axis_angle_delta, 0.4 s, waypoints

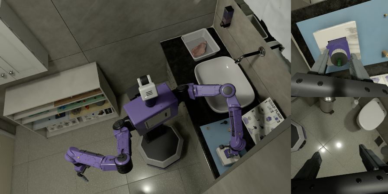R 192 -570 321, 43 1 -90, 65 -70 30, 94. L 528 346 135, 0 0 -100, -77 64 0, 51. Base. Camera 664 -180 1705, -48 12 -87, 48 86 -14

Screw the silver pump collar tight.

right position: 0.0 0.0 0.0
left position: 0.0 0.0 0.1; rotation: -0.03 -0.01 1.00 2.5
base: 0.0 0.0 0.0
